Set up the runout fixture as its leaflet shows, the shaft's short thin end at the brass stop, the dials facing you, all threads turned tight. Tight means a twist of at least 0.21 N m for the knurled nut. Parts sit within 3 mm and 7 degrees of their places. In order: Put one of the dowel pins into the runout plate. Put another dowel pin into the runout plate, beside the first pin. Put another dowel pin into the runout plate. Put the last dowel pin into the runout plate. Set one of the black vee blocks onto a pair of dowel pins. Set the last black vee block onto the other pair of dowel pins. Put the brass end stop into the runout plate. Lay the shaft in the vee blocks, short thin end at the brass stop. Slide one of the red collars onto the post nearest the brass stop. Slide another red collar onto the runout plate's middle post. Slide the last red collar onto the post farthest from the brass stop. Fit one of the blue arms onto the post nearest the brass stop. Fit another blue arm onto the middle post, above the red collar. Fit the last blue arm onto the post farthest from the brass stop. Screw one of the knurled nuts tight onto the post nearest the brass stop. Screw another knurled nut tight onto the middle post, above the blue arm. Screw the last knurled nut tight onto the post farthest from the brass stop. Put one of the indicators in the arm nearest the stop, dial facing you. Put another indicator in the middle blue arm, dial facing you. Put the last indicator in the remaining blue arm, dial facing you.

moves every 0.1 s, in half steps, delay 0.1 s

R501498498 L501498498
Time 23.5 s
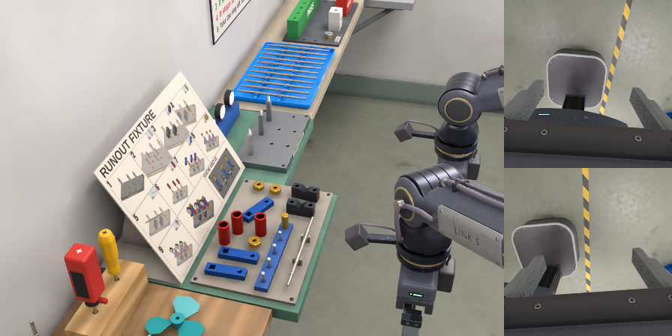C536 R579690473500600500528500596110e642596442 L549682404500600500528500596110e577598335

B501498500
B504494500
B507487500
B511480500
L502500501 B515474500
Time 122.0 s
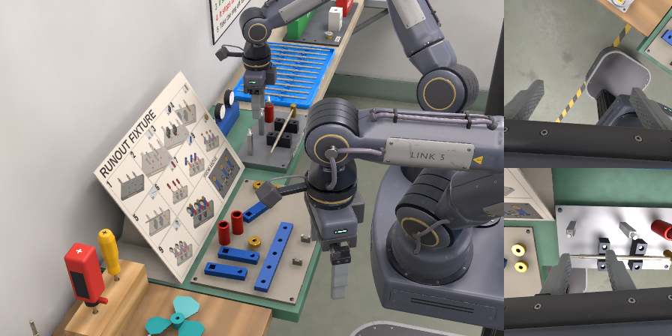C536 R495710593500600500519500598044e565616605 L520668419500600500485500599110e598613409

R484512393500490500500e457508473
R484512393499490502500e453512471
R484510391499492502500e454512465
R486510394500492500500
R484510393498490499500
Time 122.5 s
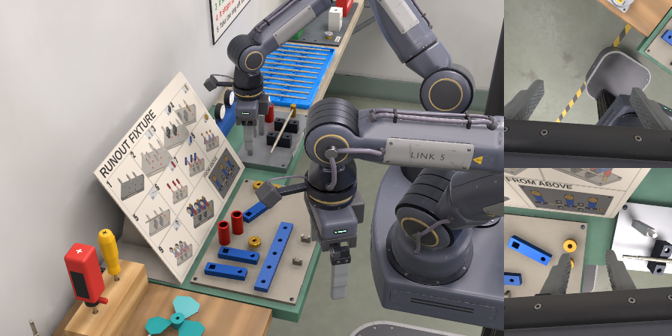C536 R490713564500600501510499599044e553618597 L520668419500600500485500599110e598613409

R485510395498490499500
R486510394499490502500
R485510395499490502500
R484510397499490502500e454524441
R486510402500492500500e458528443
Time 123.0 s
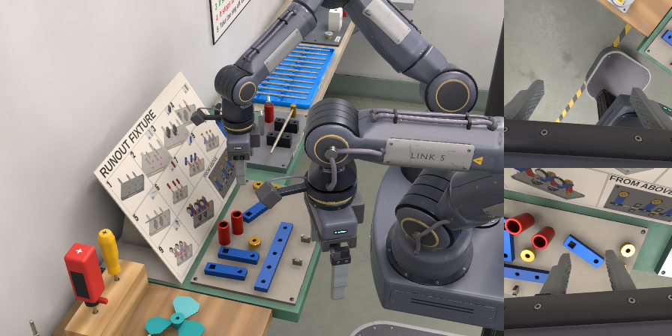C536 R485716535500600500501500600044e539622582 L520668419500600500485500599110e598613409

R489512423500494500500
R494516444497494501500
R498522467
R499524487
R501516498500500500500
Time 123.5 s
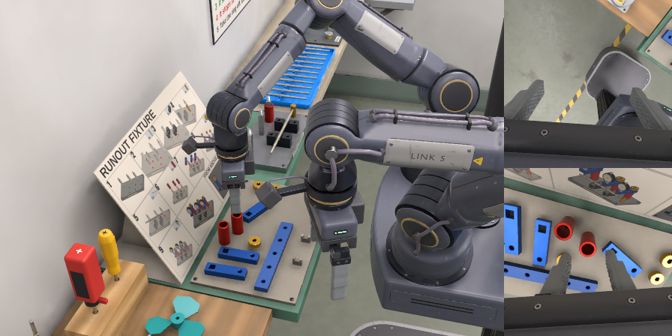C536 R482721519500600500496500600044e531628571 L520668419500600500485500599110e598613409

R502504501
hold
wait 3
R503498503
hold
hold
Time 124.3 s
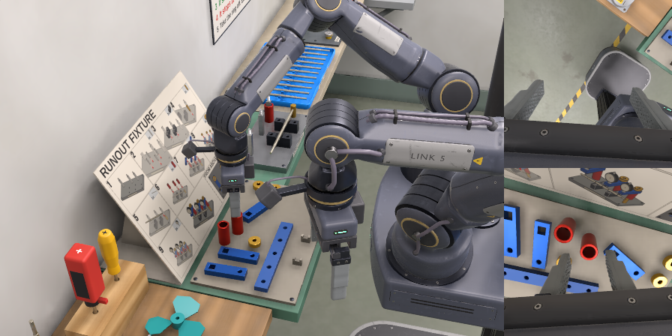C536 R482722519500600500496500600044e530629570 L520668419500600500485500599110e598613409

hold
R501510503
R503524503
R503536503
R503540503
R502534501
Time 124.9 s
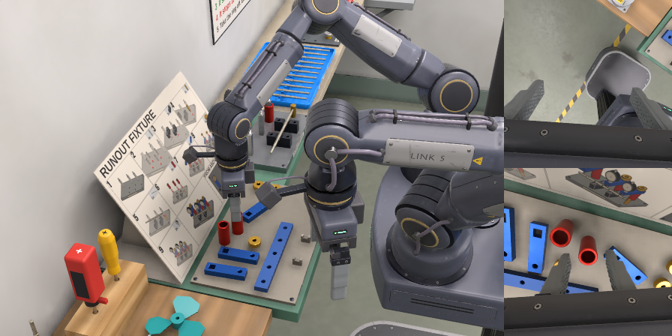C536 R482727520500600500496500600044e529631570 L520668419500600500485500599110e598613409

R502522501
R502510501
R504502501
hold
R502498501499500502460
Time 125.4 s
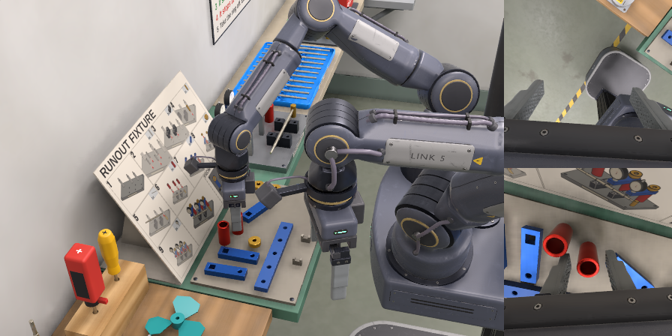C536 R482733519500600500496500600044e527634569 L520668419500600500485500599110e598613409

R502498501499500502460
R501498503500500500460
hold
R502500501500500500471
hold
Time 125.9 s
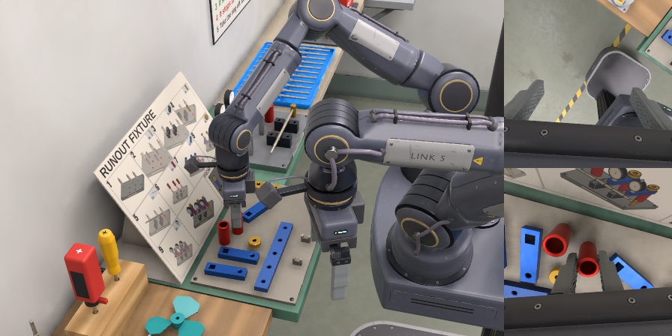C536 R482733520500600500496500600025e527634569 L520668419500600500485500599110e598613409

hold
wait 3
R502488501
R504472501
R503444508
R505426519500502500500e525468525
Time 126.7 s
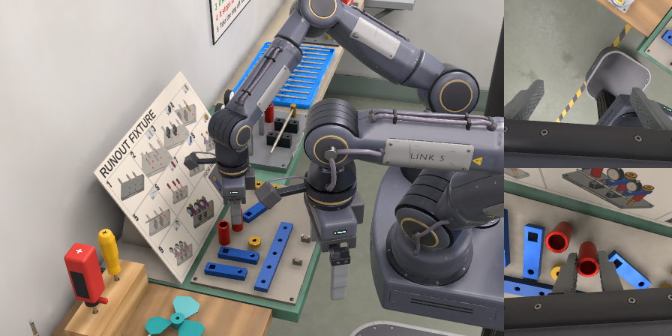C536 R482729520500600500496500600025e528632569 L520668419500600500485500599110e598613409

R508422546500504500500
R511436571500508500500
R515456589500510500500
R517476599500510500500
R516484607501510498500
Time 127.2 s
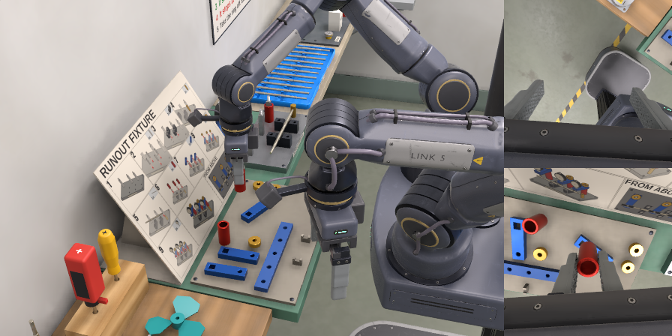C536 R484713536499600500502500600025e538622580 L521668419500600500485500599110e598613409

R516484607501512498500
R516486607500512500500e547488555
R517486605500512500500e546490552
R517486605500510500500
R517486605502510501500
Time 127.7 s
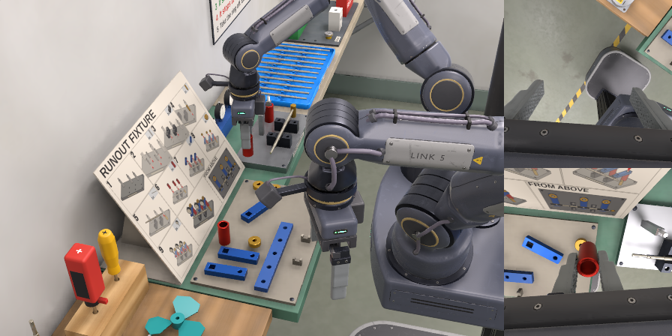C536 R489709565500600500513500599025e551618595 L520668419500600500485500599110e598613409

R517488605502512501500
R517486605500512500500
R516486607500512500500
R516486603500510500500
R515486598500510500500e528504526
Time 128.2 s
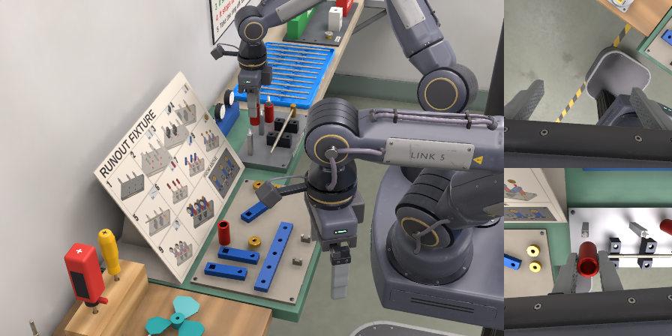C536 R493706593500600500523500597025e563615603 L521668419500600500485500599110e598613409

R514488591500510500500e525508525
R512496573502508501500
R509504553502506501500
R507514531
R503522514
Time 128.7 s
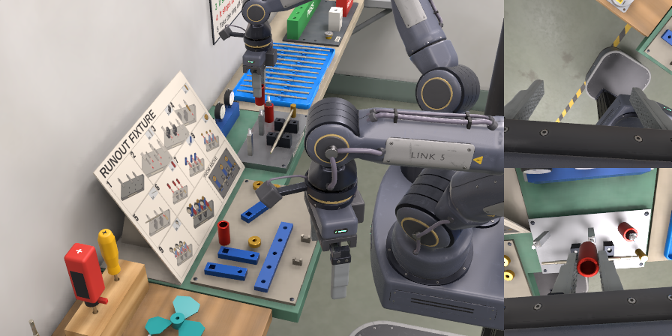C536 R496705613499600500530500595025e569617608 L521668419500600500485500599110e598613409

hold
R503504499
hold
R503498499
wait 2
R501498498
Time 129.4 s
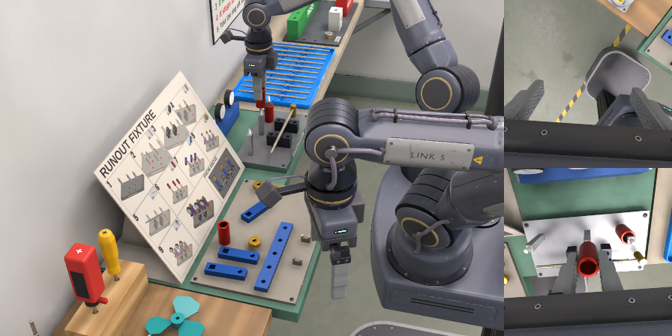C536 R496708614499600500530500595025e568618609 L520668419500600500485500599110e598613409

hold
hold
hold
R503508499501502498500
R503518499
R503526499
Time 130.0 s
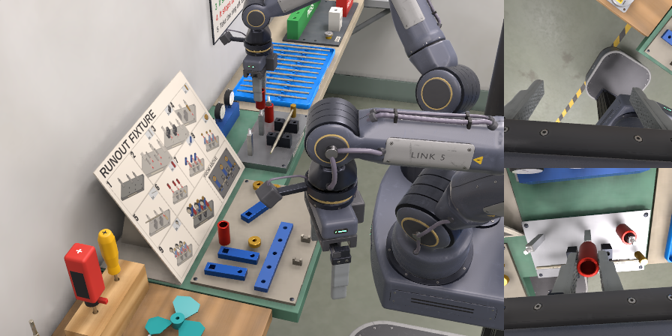C536 R496709614500600501531499595025e568618609 L521668419500600500485500599110e598613409

R502528501
R502532501
R503538499
R503546499
R503554499
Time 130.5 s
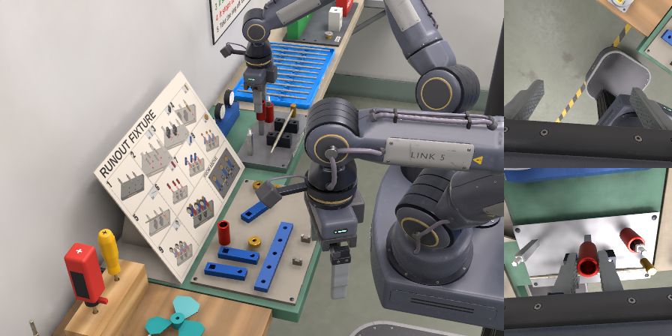C536 R496719614500600501531499595025e565621611 L521668419500600500485500599110e598613409

R503550499
R503538499
R503526499
R503518499
R503510499
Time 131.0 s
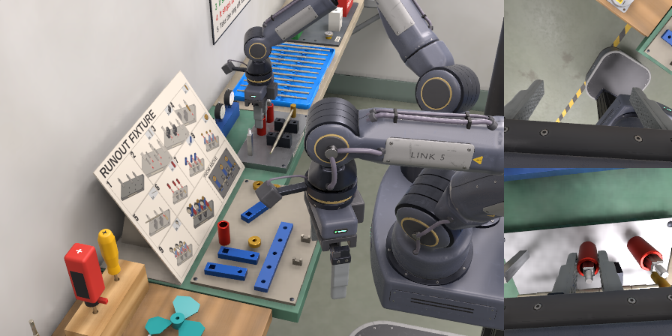C536 R496730614500600501531499595025e561626613 L521668419500600500485500599110e598613409

hold
hold
R503500499
R503500499498500499510
Re502506507
hold
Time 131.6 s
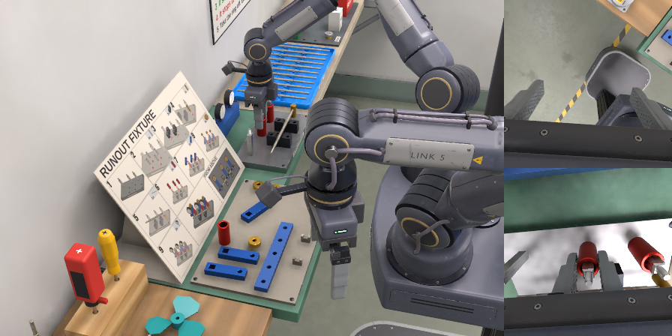C536 R496730614500600500531500595026e560627613 L520668419500600500485500599110e598613409

R502498501
R502494501
R502484501
R503470499
R501444498
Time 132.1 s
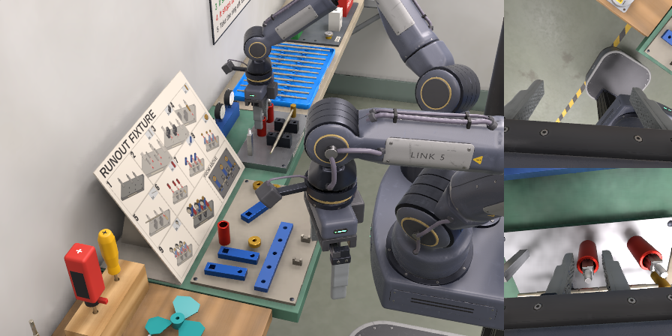C536 R497728614501600500531500595035e561627613 L520668419500600500485500599110e598613409

R500422496
R497416480
R494420461500500500509
R489446435
R485474417e485490477
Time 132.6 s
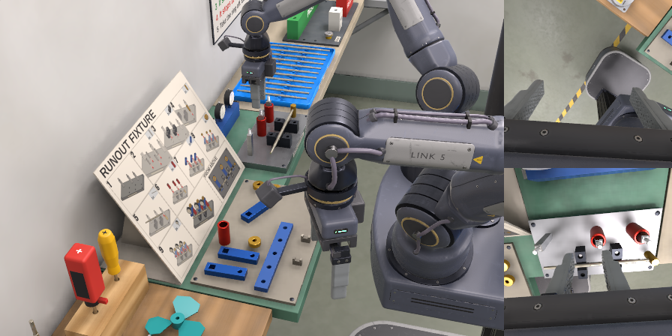C536 R495709608500600500531500595035e566618608 L521668419500600500485500599110e598613409

R482496403e473498476
R481506394e463502473
R481512390
R481512394
R481512394
